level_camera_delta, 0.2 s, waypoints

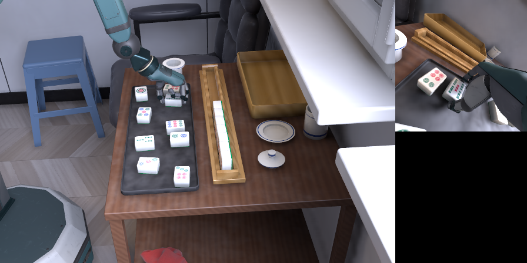R -95 755 1202, 1 99 14, 100 0 -8, 33, tips 15 13 125, 15 78 125, 6 43 74. Camera 779, -2 59 81, 100 3 0

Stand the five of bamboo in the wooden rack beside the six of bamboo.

R500501499503505499484t500504499i500495499m500500497
